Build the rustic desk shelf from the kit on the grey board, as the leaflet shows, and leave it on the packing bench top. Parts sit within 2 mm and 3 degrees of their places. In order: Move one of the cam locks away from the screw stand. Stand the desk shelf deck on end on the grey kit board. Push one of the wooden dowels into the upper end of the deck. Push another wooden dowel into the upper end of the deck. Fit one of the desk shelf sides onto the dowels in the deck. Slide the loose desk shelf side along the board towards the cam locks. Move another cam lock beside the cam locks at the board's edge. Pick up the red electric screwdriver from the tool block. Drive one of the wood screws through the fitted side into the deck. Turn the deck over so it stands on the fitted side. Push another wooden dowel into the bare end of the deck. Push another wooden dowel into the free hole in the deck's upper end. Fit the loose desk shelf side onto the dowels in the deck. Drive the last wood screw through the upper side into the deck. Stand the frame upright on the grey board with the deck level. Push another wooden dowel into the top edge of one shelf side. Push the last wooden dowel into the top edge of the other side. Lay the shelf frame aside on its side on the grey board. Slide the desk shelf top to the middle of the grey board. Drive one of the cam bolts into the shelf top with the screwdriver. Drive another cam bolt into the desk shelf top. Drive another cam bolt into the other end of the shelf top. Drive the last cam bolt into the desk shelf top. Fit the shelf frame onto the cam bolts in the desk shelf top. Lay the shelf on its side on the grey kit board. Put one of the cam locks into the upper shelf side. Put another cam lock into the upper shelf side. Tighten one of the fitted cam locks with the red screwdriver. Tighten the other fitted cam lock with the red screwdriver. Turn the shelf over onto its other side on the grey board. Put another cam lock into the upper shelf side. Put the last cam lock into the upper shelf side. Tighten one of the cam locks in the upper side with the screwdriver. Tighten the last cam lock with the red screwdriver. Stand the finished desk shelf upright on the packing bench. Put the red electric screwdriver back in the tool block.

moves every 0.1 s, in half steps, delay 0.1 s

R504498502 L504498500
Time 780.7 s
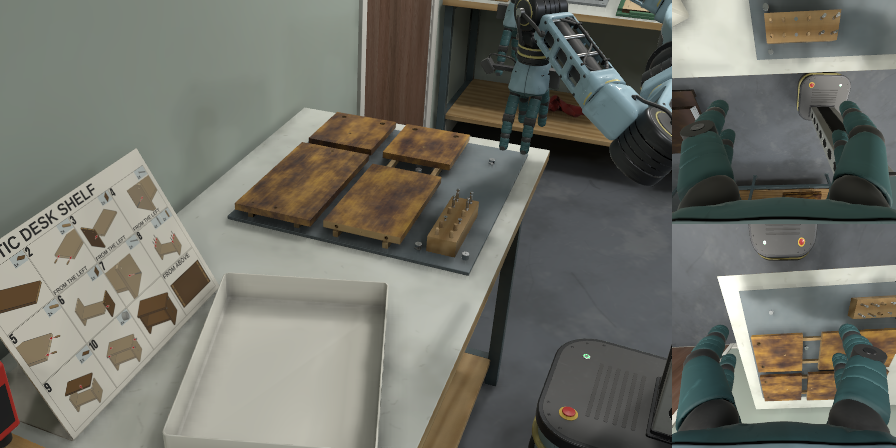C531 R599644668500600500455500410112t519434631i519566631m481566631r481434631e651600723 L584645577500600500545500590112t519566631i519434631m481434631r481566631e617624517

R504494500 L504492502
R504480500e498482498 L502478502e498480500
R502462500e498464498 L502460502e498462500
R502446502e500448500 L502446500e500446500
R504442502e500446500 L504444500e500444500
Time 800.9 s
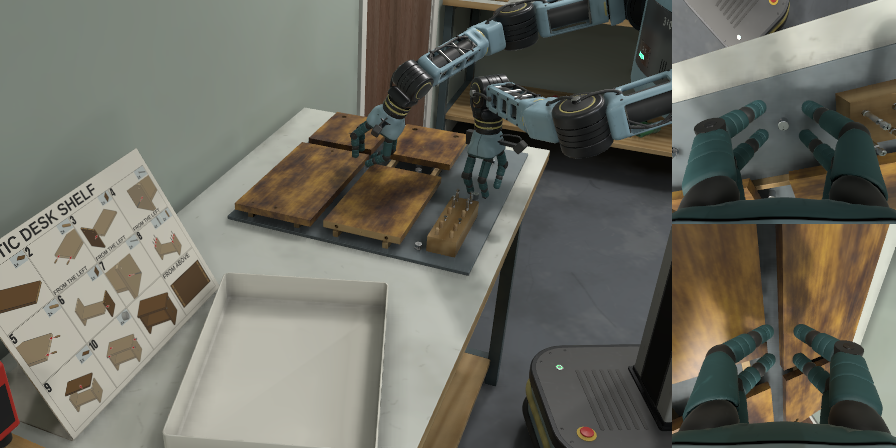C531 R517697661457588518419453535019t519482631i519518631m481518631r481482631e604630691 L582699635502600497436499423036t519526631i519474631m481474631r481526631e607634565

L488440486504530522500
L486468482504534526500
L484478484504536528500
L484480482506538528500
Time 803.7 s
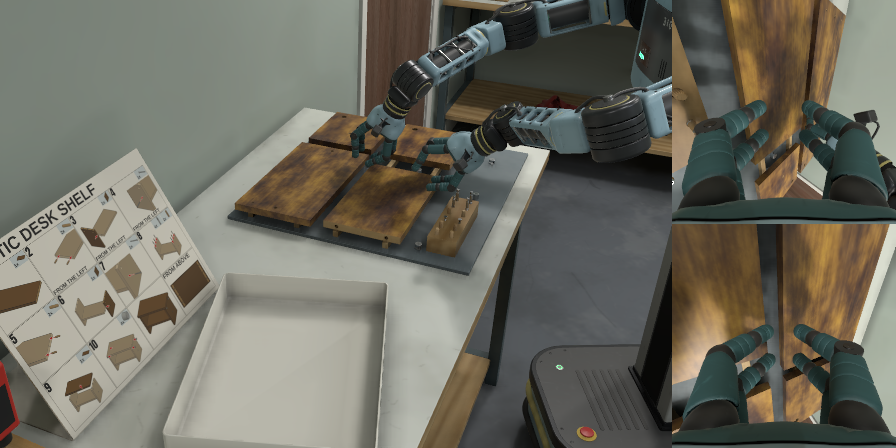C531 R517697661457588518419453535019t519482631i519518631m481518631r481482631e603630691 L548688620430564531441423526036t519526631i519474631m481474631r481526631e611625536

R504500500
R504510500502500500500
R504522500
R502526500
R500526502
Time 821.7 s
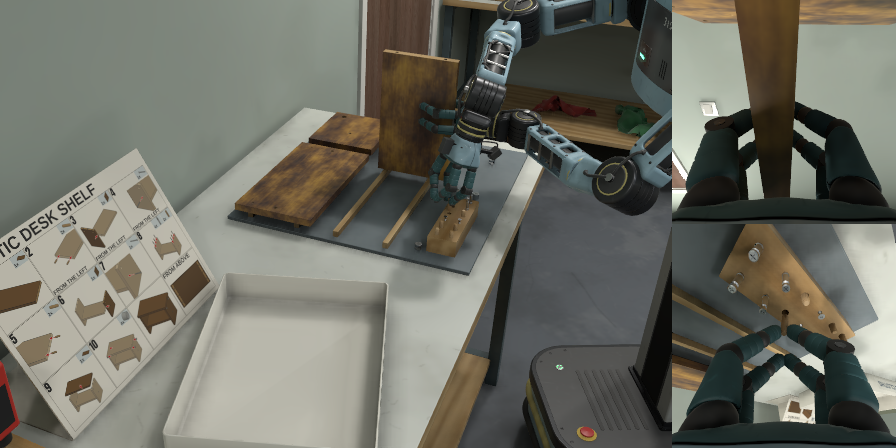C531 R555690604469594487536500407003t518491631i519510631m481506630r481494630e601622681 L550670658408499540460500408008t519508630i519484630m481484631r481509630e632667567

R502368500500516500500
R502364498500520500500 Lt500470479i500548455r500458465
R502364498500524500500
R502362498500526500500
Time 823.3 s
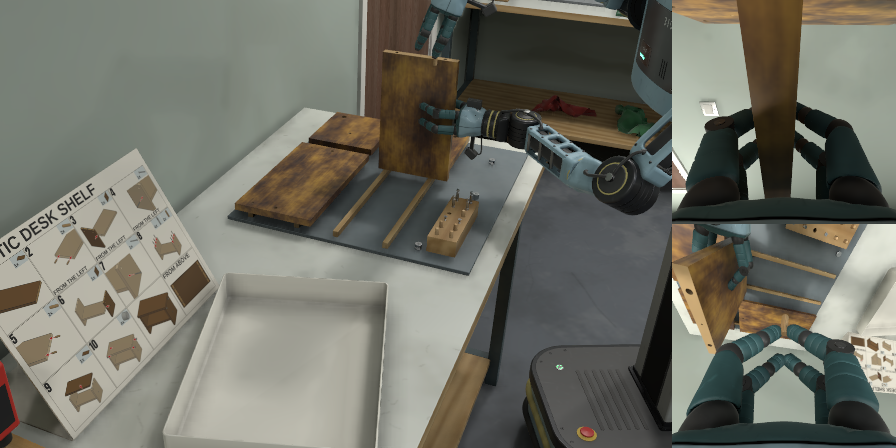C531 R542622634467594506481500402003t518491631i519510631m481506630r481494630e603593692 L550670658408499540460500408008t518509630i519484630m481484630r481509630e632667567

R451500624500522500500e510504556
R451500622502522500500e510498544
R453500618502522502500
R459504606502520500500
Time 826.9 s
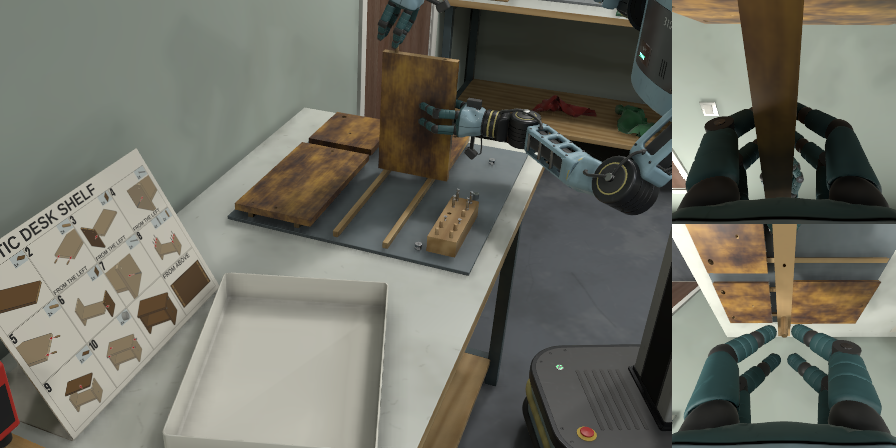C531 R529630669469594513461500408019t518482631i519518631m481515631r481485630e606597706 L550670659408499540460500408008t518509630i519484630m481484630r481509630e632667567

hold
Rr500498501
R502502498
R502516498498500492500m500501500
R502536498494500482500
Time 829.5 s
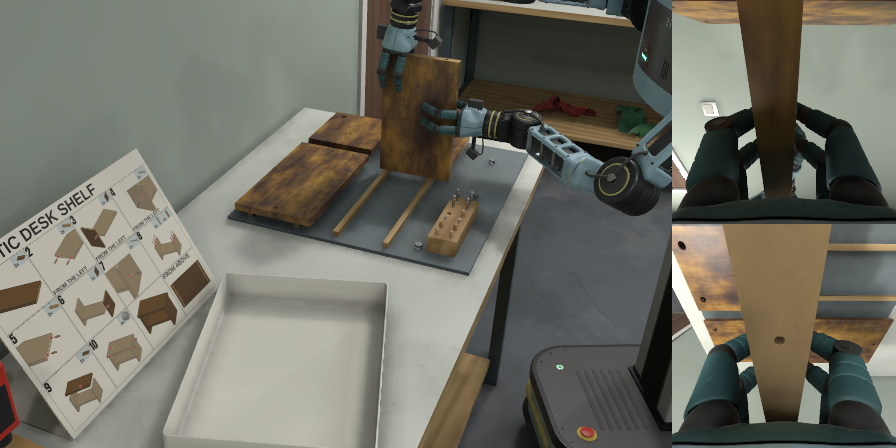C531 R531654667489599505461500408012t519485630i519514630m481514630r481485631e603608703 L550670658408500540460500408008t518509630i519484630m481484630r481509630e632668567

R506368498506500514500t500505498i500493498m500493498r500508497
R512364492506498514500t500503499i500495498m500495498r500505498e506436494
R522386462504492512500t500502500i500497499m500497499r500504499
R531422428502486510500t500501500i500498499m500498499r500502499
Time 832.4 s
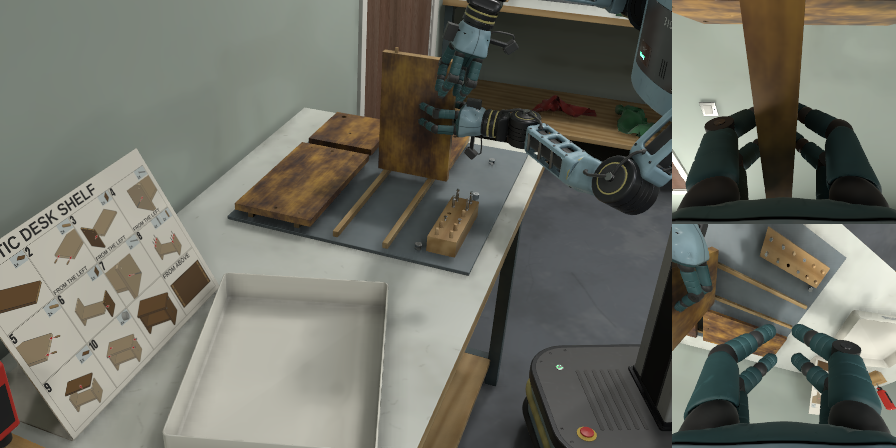C531 R555642606470595497511500401015t519484631i519516631m481516631r481484631e601601677 L550670658408500540460500408008t518509630i519484630m481484630r481509630e632667567

R526624476498472504500
R524628488498474504500e496558518
R522628494500476504500
R520628494500478504500
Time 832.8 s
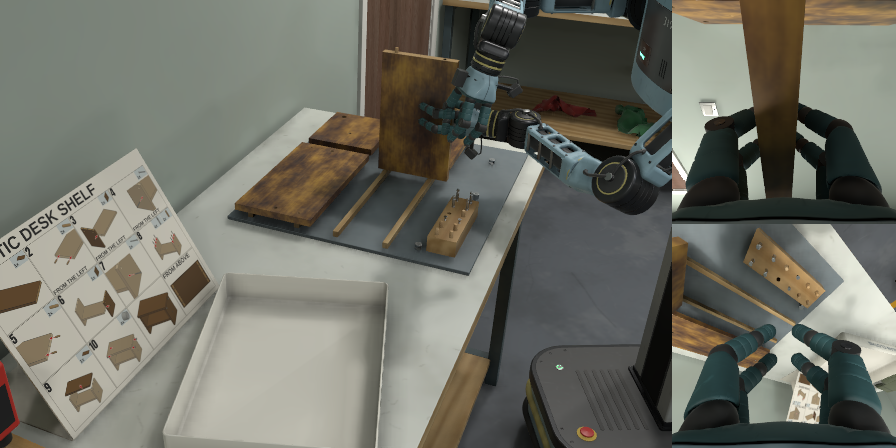C531 R559663602468594491526500404015t519484631i519516631m481516631r481484631e600611680 L550670658408500540460499408008t518509630i519484630m481484630r481509630e632667567

R518628496500480502500
R514622496498486502500
R510612498498490500500
R506592500
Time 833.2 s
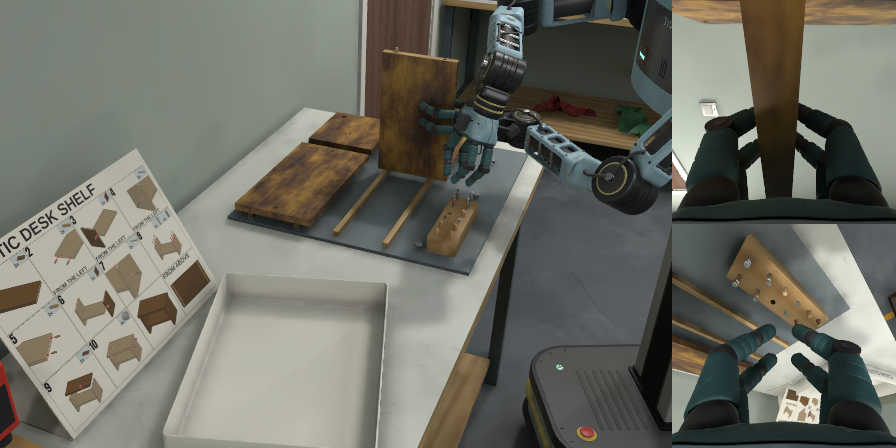C531 R561684601468594488535500406015t519484631i519516631m481516631r481484631e601622680 L550670658408500540460500408008t518509630i519484630m481484630r481509630e632667567

R504572500500498500500
R504542500
R504520500
hold
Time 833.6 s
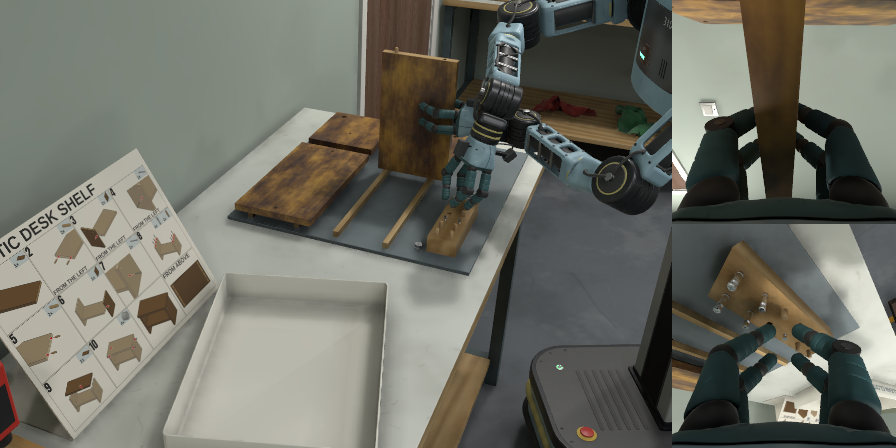C531 R562694601468594488536500407015t519484631i519516631m481516631r481484631e602626679 L550670658408500540460500408008t518509630i519484630m481484630r481509630e632667567

hold
R502498500
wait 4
R502498502
hold
hold
hold
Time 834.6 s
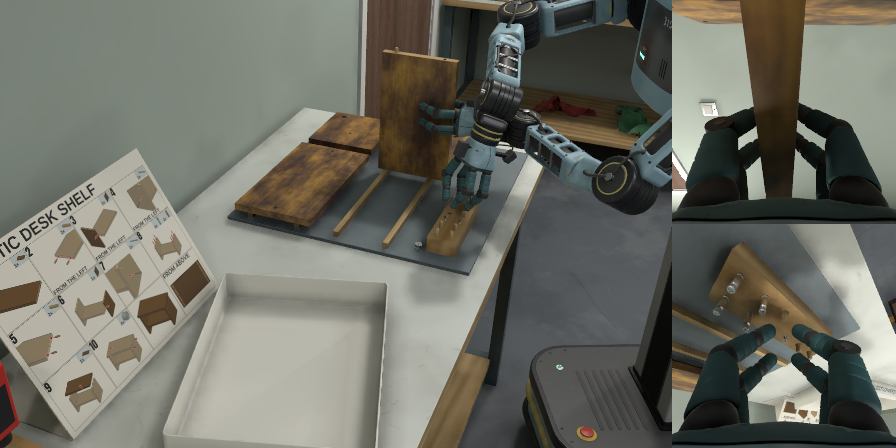C531 R562694601468594488536500407015t519484631i519516631m481516631r481484631e602626679 L550670658408500540460500408008t518509630i519484630m481484630r481509630e632667567

R502510500e500498496
R504520498
R504528498
R504528500
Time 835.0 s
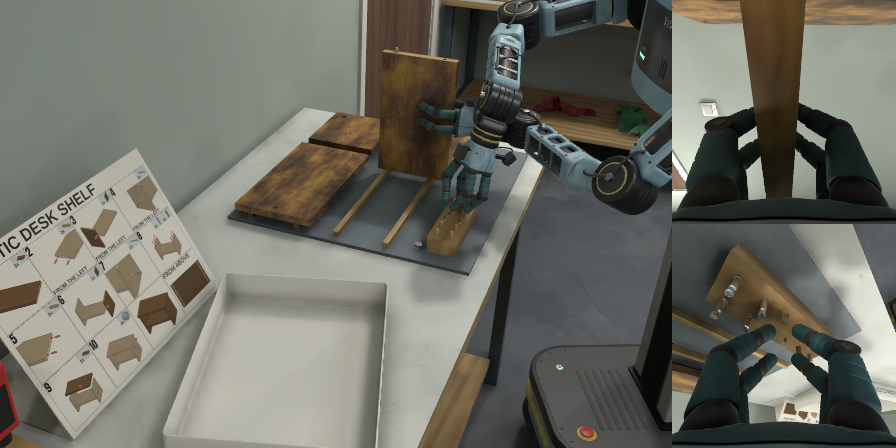C531 R562697601468594488536500407015t519484631i519516631m481516631r481484631e602627679 L550670658408500540460500408008t518509630i519484630m481484630r481509630e632667567

R502520500
hold
hold
hold
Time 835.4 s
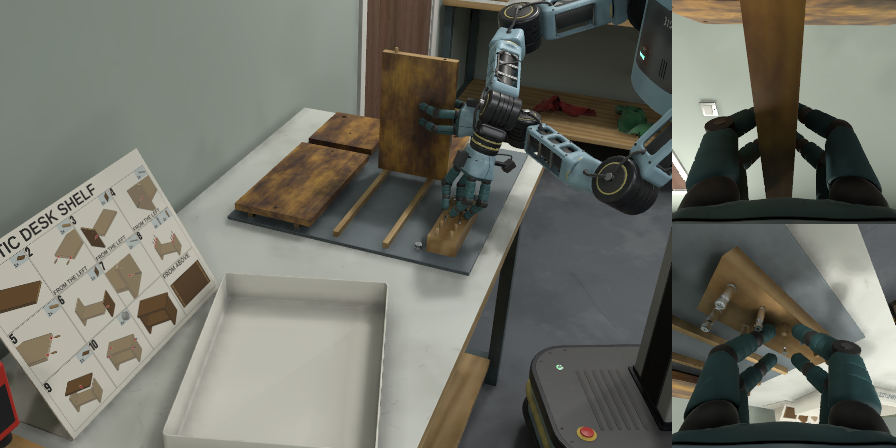C531 R562699601468594488536500407015t519484631i519516631m481516631r481484631e603628678 L550670658408500540460500408008t518509630i519484630m481484630r481509630e632667567

Rt500505500i500495500m500495500r500505500
hold
Rt500505500i500494500m500495500r500505500
Rt500505500i500494500m500495500r500505500
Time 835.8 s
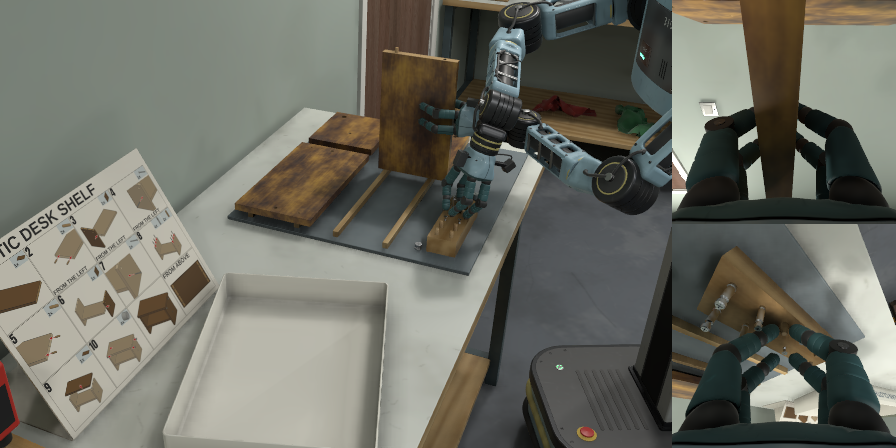C531 R562699601468594488536500407007t519489631i519512631m481512631r481488631e603628678 L550670658408500540460500408008t518509630i519484630m481484630r481509630e632667567

Rt500505500i500494500m500495500r500505500
Rt499500500i500499499m500495500r500505500
Rt500502499i500496498m500499499r500501499
Rt500505497i500491496m500495497r500505497
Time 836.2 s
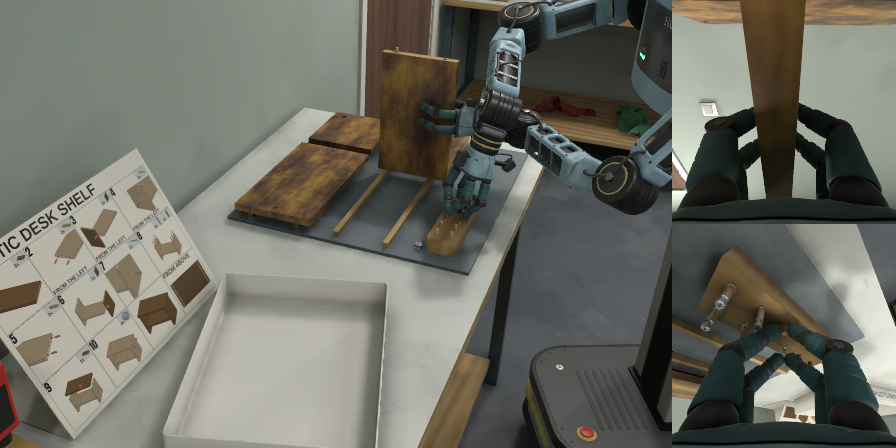C531 R562699601468594488536500407005t518490632i519511632m481507631r481493631e603628678 L550670658408500540460500408008t518509630i519484630m481484630r481509630e632667567

Rt500509496i500486494m500491495r500509495
Ri500486494m500490495r500510495
Rm500491496
hold
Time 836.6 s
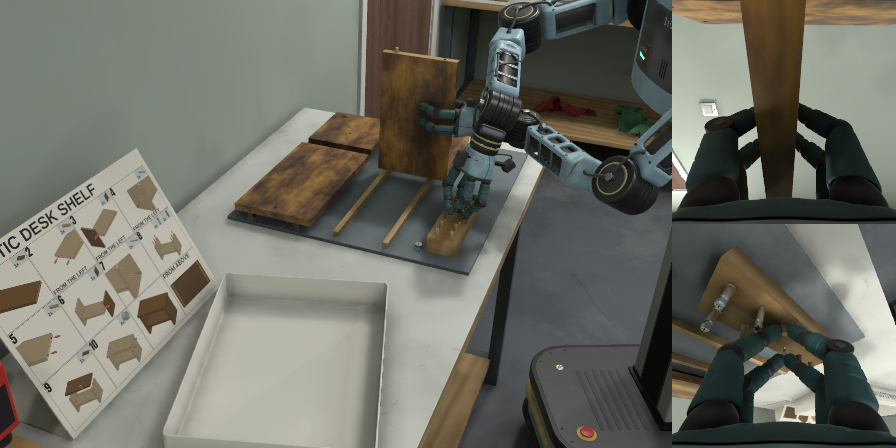C531 R562699601468594488536500407003t519491631i519510631m481506630r481494630e603628678 L550670658408500540460500408008t518509630i519484630m481484630r481509630e632667567

Rt500506498i500489496m500494498r500506498
Rt500504499i500493498m500497499r500503499
hold
hold
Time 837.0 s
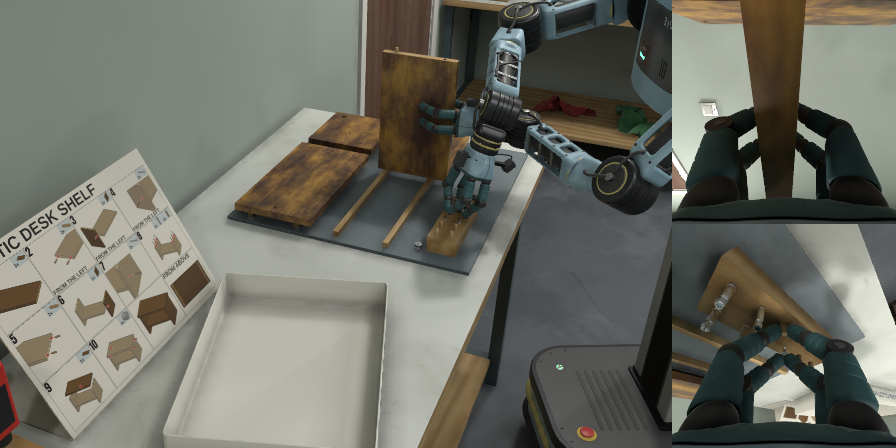C531 R562699601468594488536500407003t519491631i519510632m481506630r481494630e603628678 L550670658408500540460500408008t518509630i519484630m481484630r481509630e632667567

R502488500t500506498i500491497m500495498r500505498
R502474500t500507497i500490496m500494497r500506497
R502446500t500506498i500491496m500495498r500505498
R504422500t500504498i500493497m500497499r500503499
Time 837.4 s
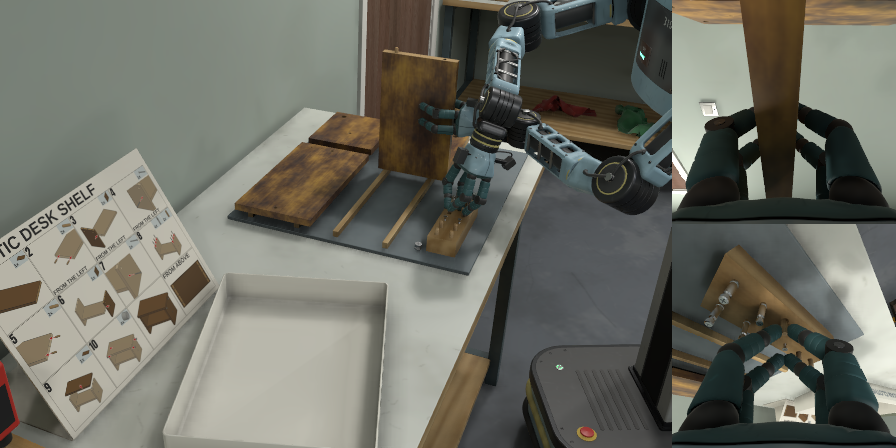C531 R562696601468594488536500407003t519491631i519510632m481506630r481494630e602626679 L550670658408500540460500408008t518509630i519484630m481484630r481509630e632667567

R504396500500502500500
R502378498500508500500t500505498i499491497m500496498r500504498
R502368498500514500500t500506498i499490496m500495498r500506498e492436498
R504364498500522500500i499489495m500493497r500507497
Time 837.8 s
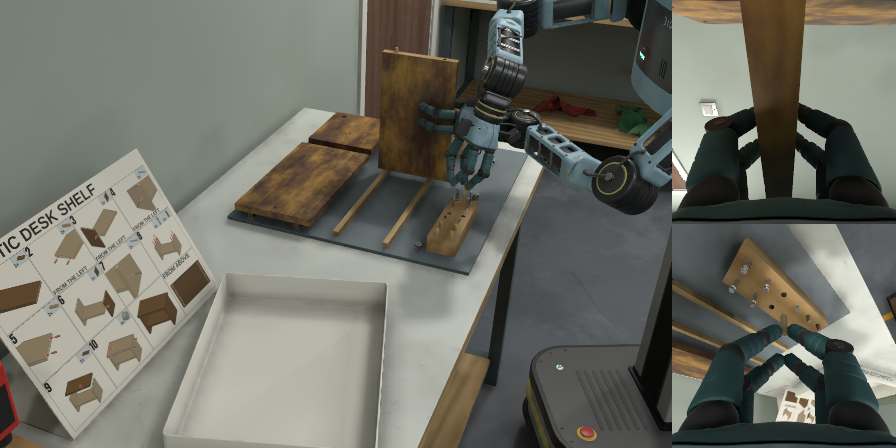C531 R562677601467594489533500405003t519491631i519510632m481506630r481494630e601618681 L550670659408500540460500408008t518509630i519484630m481484630r481509630e632667567

R504364498500524500500t500507497i499488495m500492497r500508497
R504362498500526500500t500508497i499487495m500491496r500509496
R502364500502526500500t500509496i499487494
R502364502502528500500i499487494
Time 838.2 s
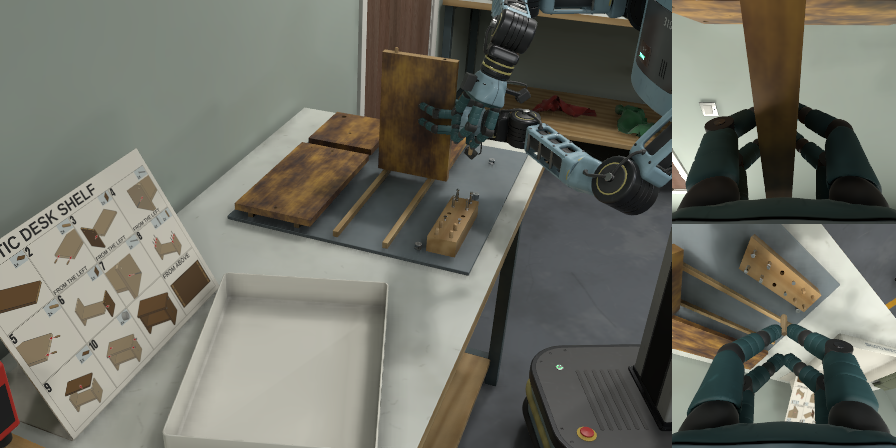C531 R562653601466594493519500402003t519491631i519510632m481506630r481494630e600607678 L550670658408500540460500408008t518509630i519484630m481484630r481509630e632667567

R502366510502528500500i499487494e510432478
R500370524500530500500e510432486
R496386550500532500500e510440514
R491406580500534500500
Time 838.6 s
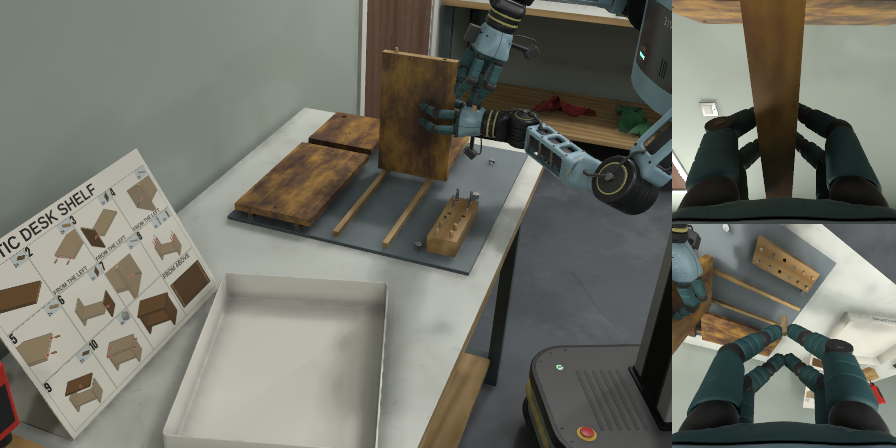C531 R562631605466594499502500400002t519491631i519510632m481506630r481494630e602596677 L550670658408500540460500408008t518509630i519484630m481484630r481509630e632667567

R487436608500534500500
R483462624500532500500
R483484632502530500500e509490596 L502498500
R483496634502528500500e517486600
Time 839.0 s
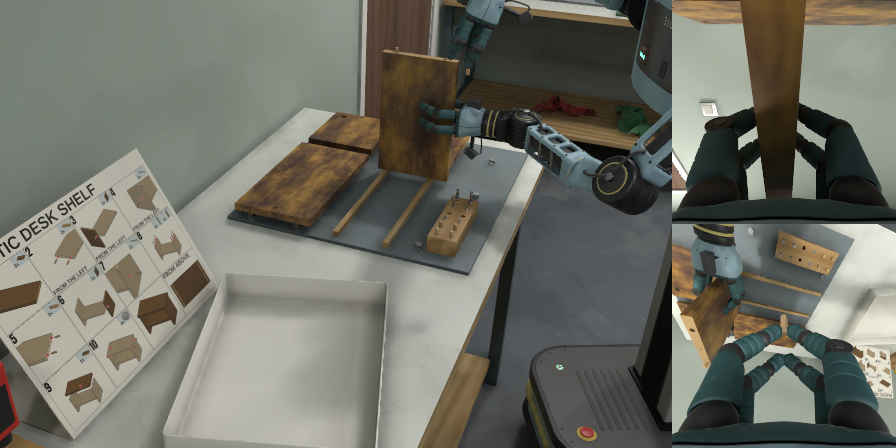C531 R559623624466594505483499402002t519491631i519510632m481506630r481494630e603593690 L550670658408500540460499408008t518509630i519484630m481484630r481509630e632667567

R483500634502528500500e523490600
R483502634502528500500t500508497i499486494e525502594
R485502626502526500500i499486494e525508582
R487506614502524500500i499486494
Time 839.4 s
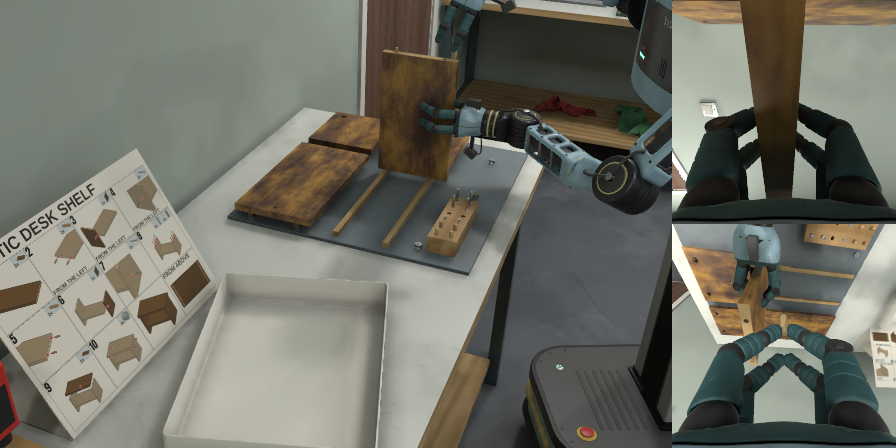C531 R556623647467594511467499406002t519491631i519510632m481506630r481494630e607592706 L550670659408500540460499408008t518509630i519484630m481484630r481509630e632667567

R491520580i499487494
R494532546500510498500t500507497i499488495m500493497r500507497
R500530518t500506497i499489495m500494497r500506497
Rt500504499i498493498m500497499r500503499
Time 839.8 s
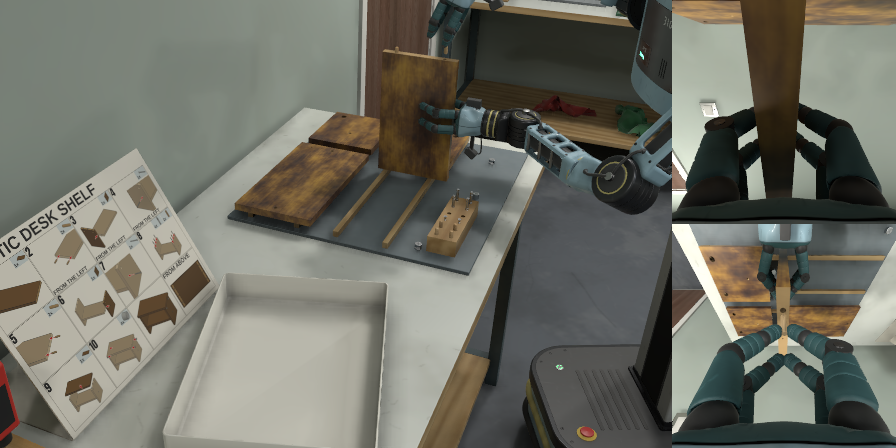C531 R554627658469594513460500408003t519491631i519510632m481506630r481494630e609595714 L550670659408500540460499408008t518509630i519484630m481484630r481509630e632667567

Ri498493498
Ri498493497
Ri498492497
Ri498492497
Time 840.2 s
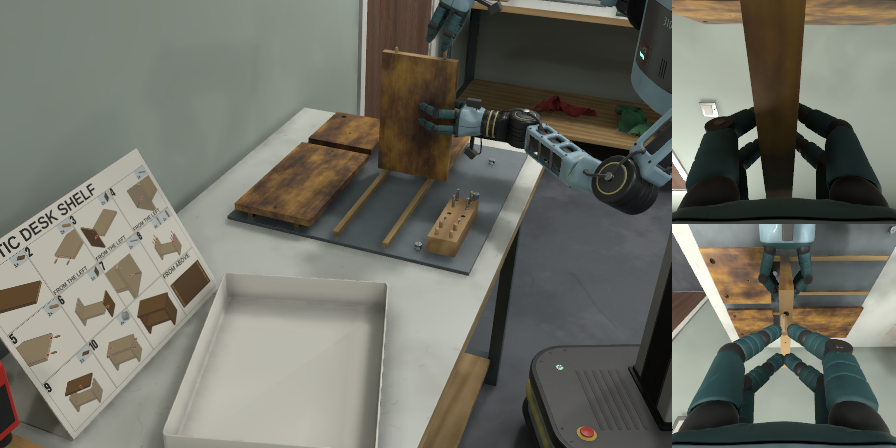C531 R554628658469594513460500408003t519491632i519510632m481507631r481494631e610595714 L550670659408500540460499408008t518509630i519484630m481484630r481509630e632667567

Ri498493497
Ri498493497
Ri498493497
Ri498493497
Ri498493497
Ri498493497
R502500496i498493497
Ri498493497
Ri498493497 Lt501470480i500548453r499458466
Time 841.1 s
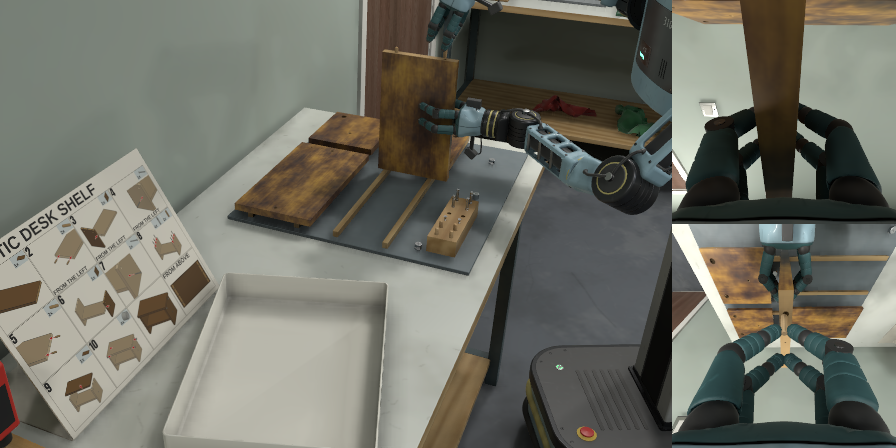C531 R554628658469594513460500408003t519491632i519511632m481507631r481494631e609595714 L550670659408500540460499408008t518509630i519484630m481484630r481509630e632667567

Ri498493497
Ri498493497
Ri498493497
Ri498493497
Ri498493497
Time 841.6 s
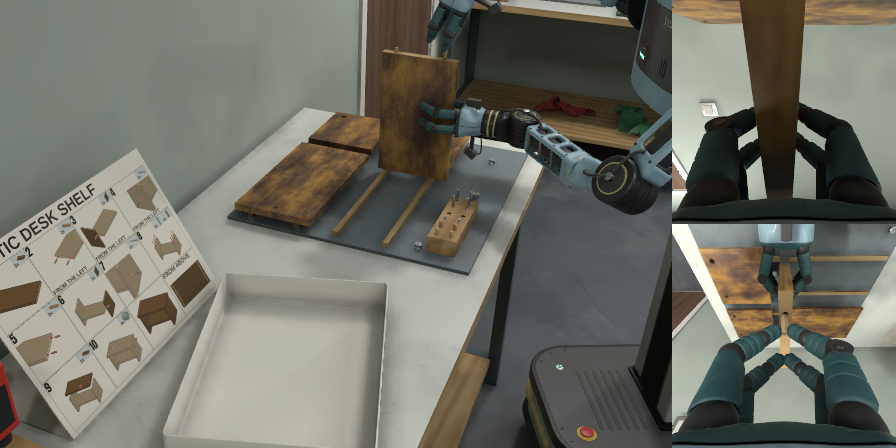C531 R554628658469594513460500408003t519491632i519511632m481507631r481494631e609595714 L550670659408500540460499408008t519509630i519484630m481484630r481509631e632667567

R502500496i498493497
R502502496i498493497
R502506498i498493497
R502508498i498493497
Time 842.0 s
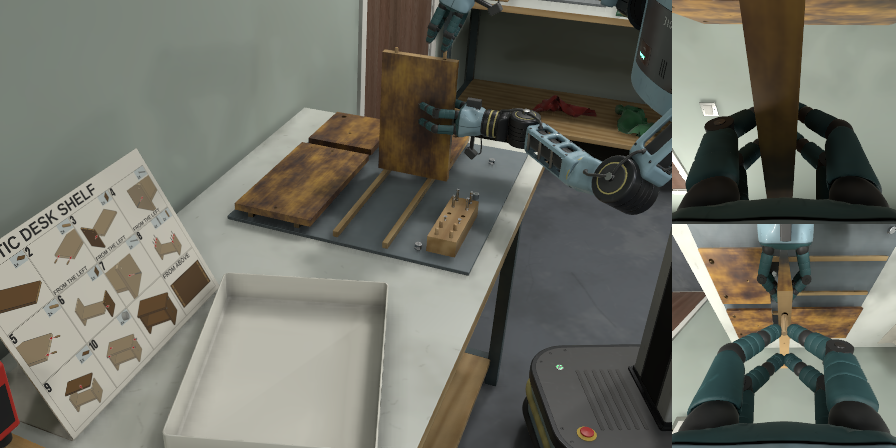C531 R554629658469594513460500408003t519491632i519511632m481507631r481494631e609595714 L550670659408500540460499408008t519509630i519484630m481484630r481509631e632667567

R502508500t501505498i497493498
Ri497493498
R504502498i497493498
Ri497491497m500496498r500504498
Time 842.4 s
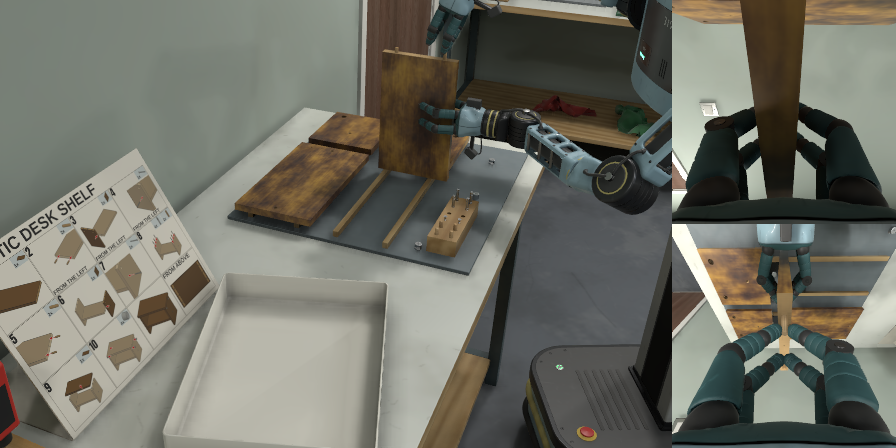C531 R554630658469594513460500408003t519491631i519511632m481507631r481494631e609596714 L550670659408500540460499408008t519509630i519484630m481484630r481509631e632667567

Ri497490496m500495497r500505497
Rt500506497i498489496m500494497r500506497
Rt500503499i499495498m500497499r500503499
Rt500500501i500501500m500500501r500500501
Rt500498500i500503500m500503500r500497500
Rt500496500i500504500m500504500r500496500
Rt500490499i500509499m500510500r500490500
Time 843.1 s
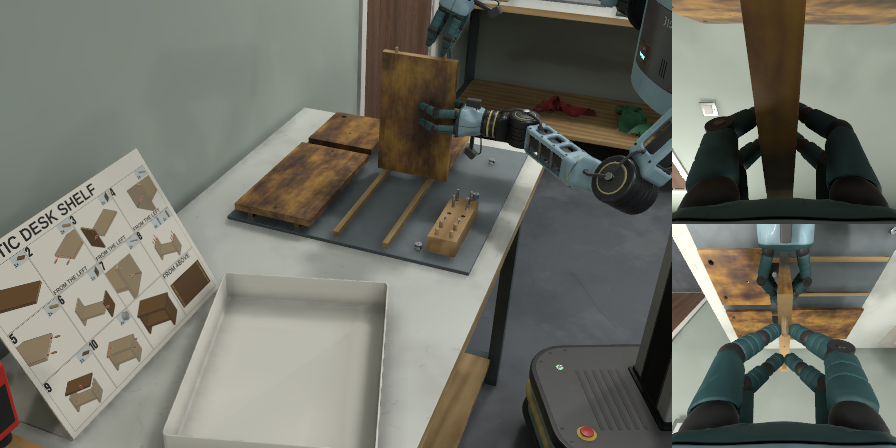C531 R554630658469594513460500408008t519489632i519514632m481509631r481491631e609596714 L550670659408500540460499408008t519509630i519484630m481484630r481509631e632667567

Rt500492499i500506499
Ri500503499r500493500
hold
Rm500502500r500498500
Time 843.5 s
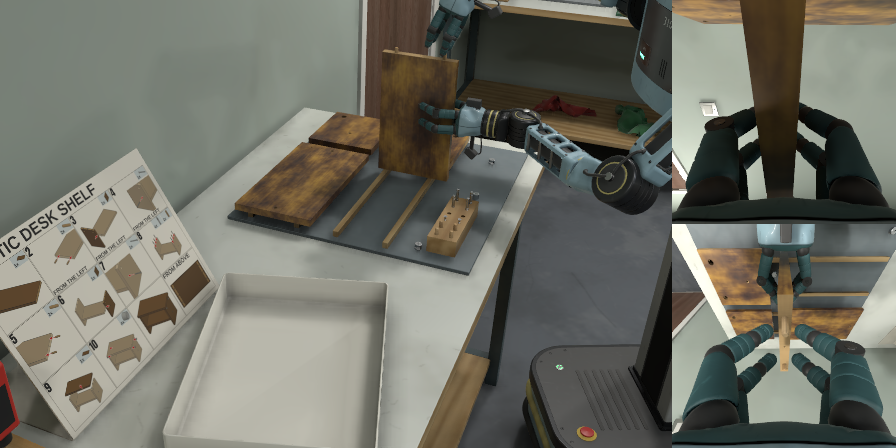C531 R554630658469594513460500408021t519481631i519519631m481518631r481482631e609596714 L550670659408500540460499408008t519509630i519484630m481484630r481509631e632667567

Rt499500500
R502508498498500496500
R500526500494500488500
R502550498492500478500
R504576498488500472500
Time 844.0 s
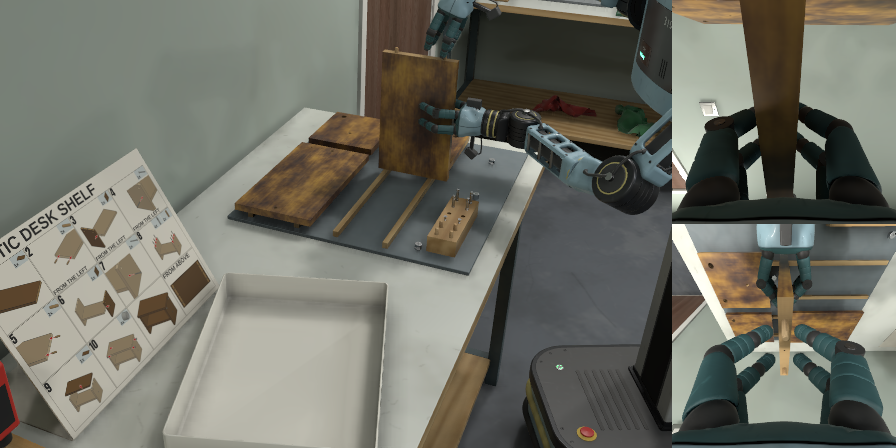C531 R554634658474596511460500408021t518481631i519519631m481518631r481482631e609598714 L550670659408500540460499408008t519509630i519484630m481484630r481509631e632667567

R506588496488500472500
R510592494490500476500e494542500
R510578494494500484500e498532502
R508558496
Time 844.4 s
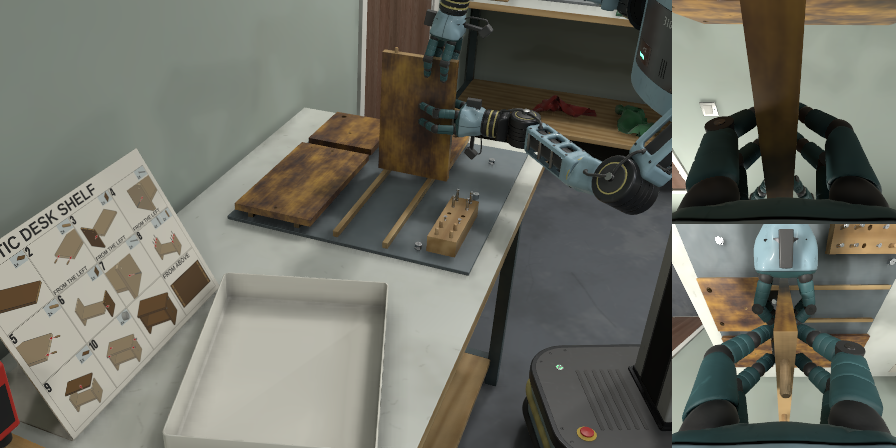C531 R555649657489599505460500408021t518481631i519519631m481518631r481482631e608605714 L550670659408500540460499408008t519509630i519484630m481484630r481509631e632667567

R504538498
R504530498
R502532498
R502536498
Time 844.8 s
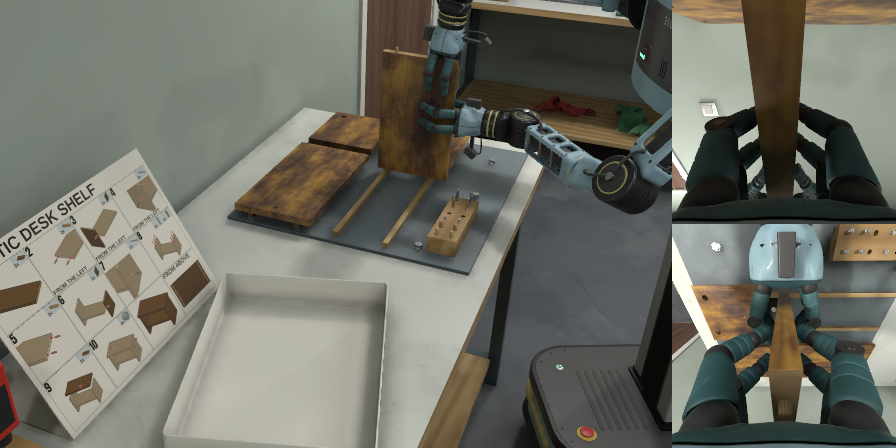C531 R556654657490599504460500408021t518481631i519519631m481518631r481482631e608607714 L550670659408499540460499408008t519509630i519484630m481485630r481509631e632667567

R500540500
R498540502500500498500
R498540502
R498540502 Lt499470481m500546460r500458465
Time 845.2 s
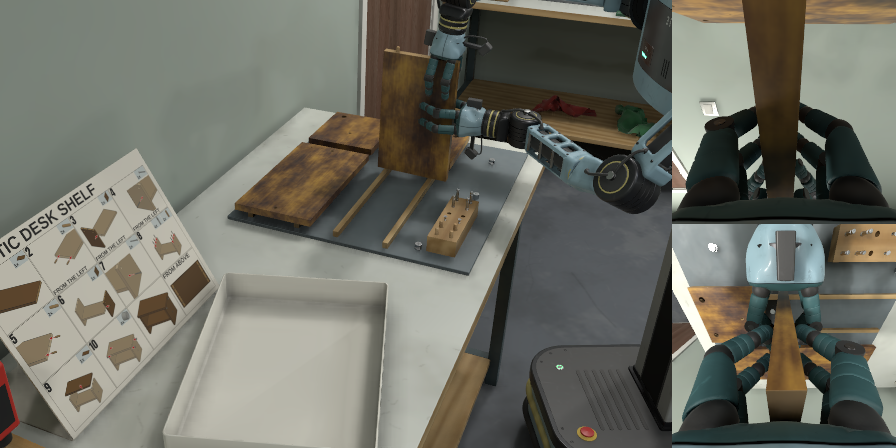C531 R556656656490599504460499408021t518481631i519519631m481518631r481482631e608608714 L550670659408499540460499408009t519509630i519484630m481485630r481509631e632667567

hold
hold
R496534502
L500500498500500500500
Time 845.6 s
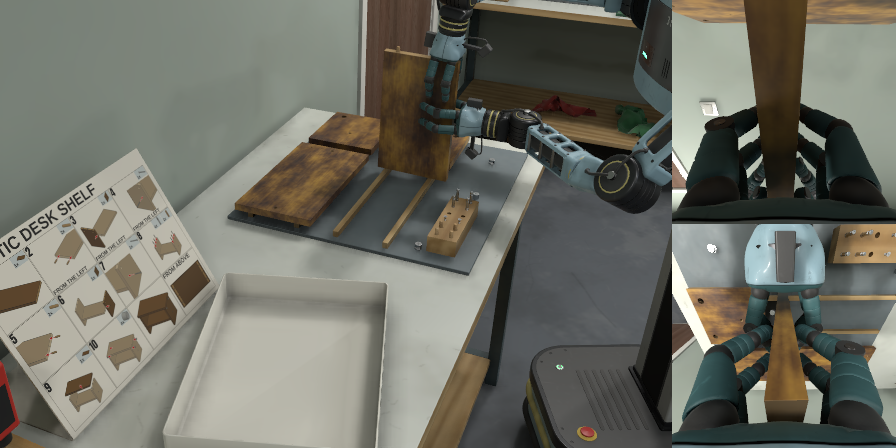C531 R556656656490599503460499408021t518481631i519519631m481518631r481482631e608609714 L550670658408499540460500408009t519509630i519484630m481485630r481509631e632667567

hold
hold
hold
R496534504
R496536504
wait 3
R498512502504500502500
R498484502504500504500
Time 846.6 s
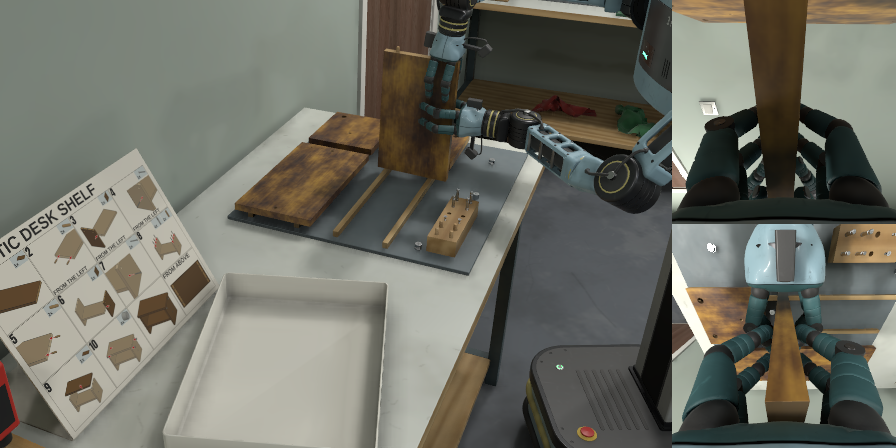C531 R556656656490599503460499408021t518481631i519519631m481518631r481482631e608609714 L550670658408499540460500408009t518509630i519484630m481485630r481509631e632667567

R498444500506500508500
R502404498504500510500e502452496
R510374496506500514500 L506498498
R512372496506500514500
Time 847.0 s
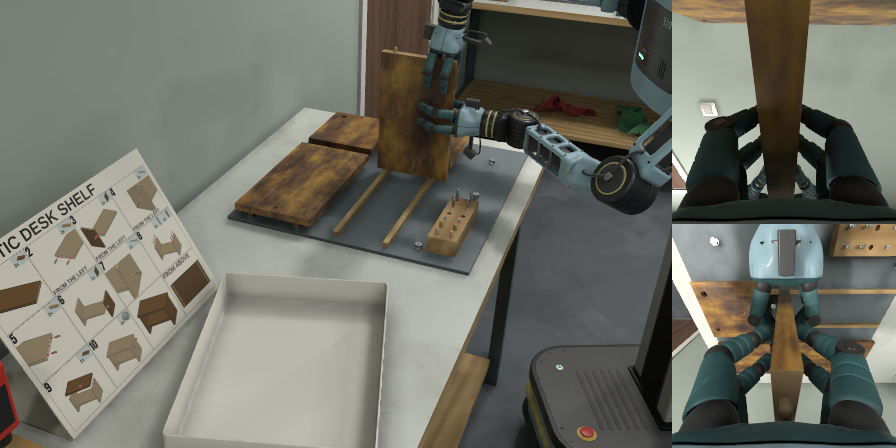C531 R555647657486599506460500408021t518481631i519519631m481518631r481482631e608603714 L549670659408500540460500408008t518509630i519485630m481485630r481509631e632667567

R508392496506500510500
R504420496504500506500
R502454498502500504500
L502498498t500469480
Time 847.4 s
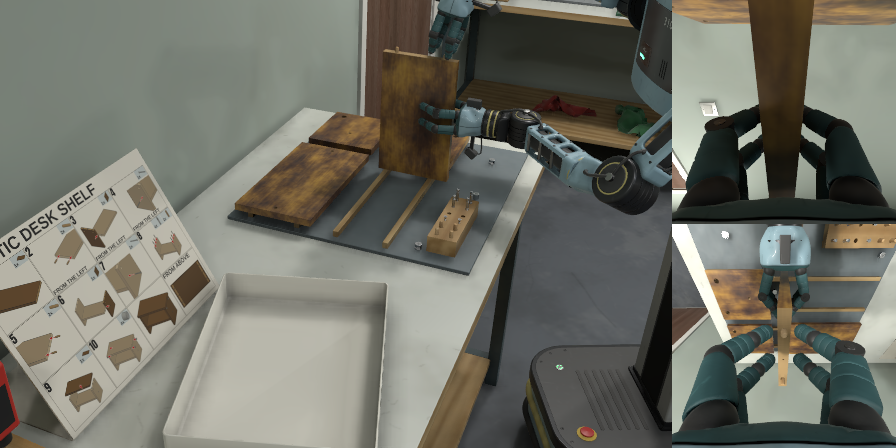C531 R556629656480598509460500408021t518481631i519519631m481518631r481482631e609596712 L550670659408500540460500408008t518509630i519485630m481485630r481509631e632667567

hold
hold
hold
R478500508500502498500
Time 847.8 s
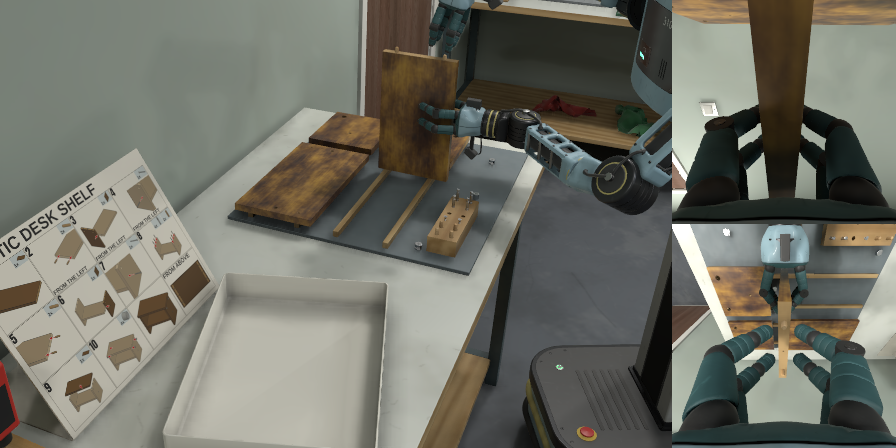C531 R556628657479597509460500408021t518481631i519519631m481518631r481482631e609596713 L550670659408500540460500408008t518509630i519485630m481485630r481509631e632667567

R450502522498502494500
R416504539496504490500
R396506551494504486500
R390520553494504486500
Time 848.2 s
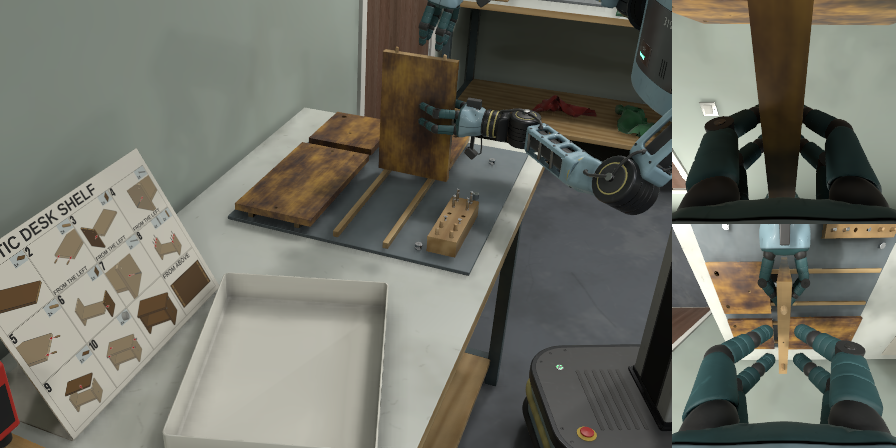C531 R547628661484598507459500409021t518481631i519519631m481518631r481482631e606596708 L550670659408500540460500408008t518509630i519485630m481485630r481509631e632667567

R400538549494502488500
R434574535e482526460
R468602518e490540494
R492602506
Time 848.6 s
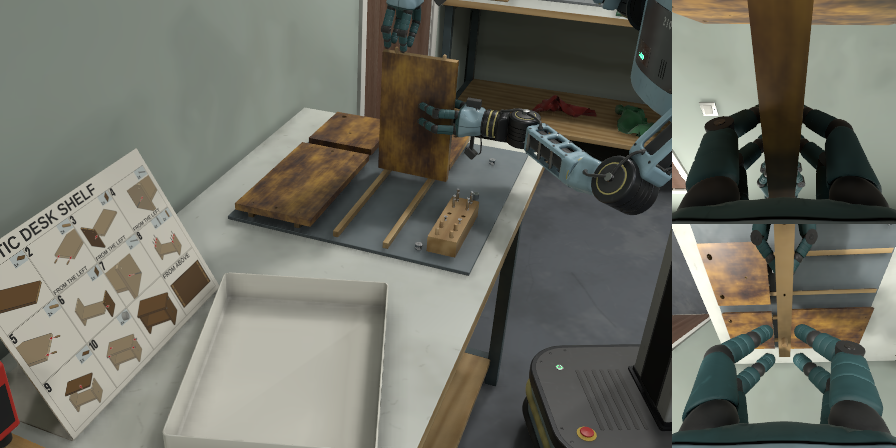C531 R532637668492600504458500409021t518481631i519519631m481518631r481482631e603600700 L550670658408500540460500408008t518509630i519485630m481485630r481509631e632667567

R502584500
R504558500
R504540498
R502530498
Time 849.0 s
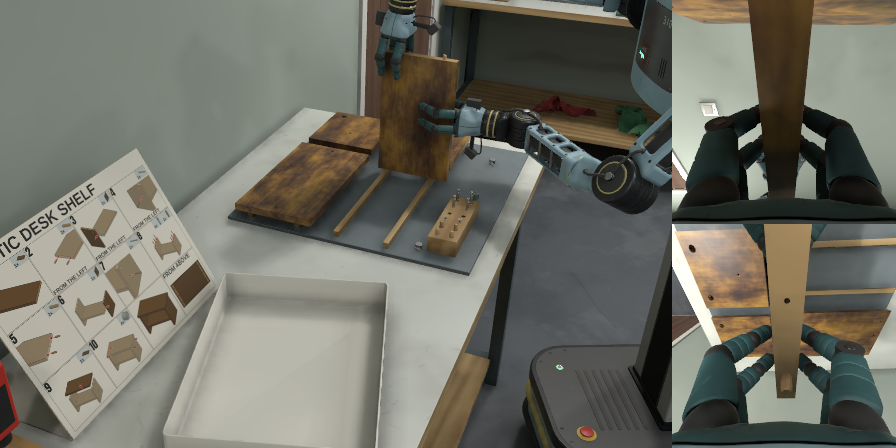C531 R531651669490599504458500409021t518481631i519519631m481518631r481482631e603605703 L550670659408500540460499408008t518509630i519485630m481485630r481509631e632667567

R502528498
R502528498
R504528498
R504526498
